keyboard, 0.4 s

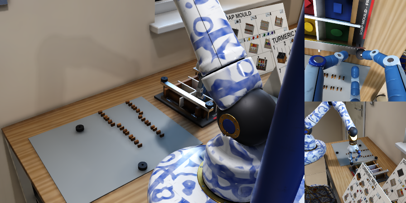R 192 546 903, 0 100 1, 33 0 -94, 33, tips 0 -25 146, 22 12 146, -21 12 146. Base. Camera 662, 0 54 84, 100 -1 0

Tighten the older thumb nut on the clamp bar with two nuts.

> a18 f1 w22 q44
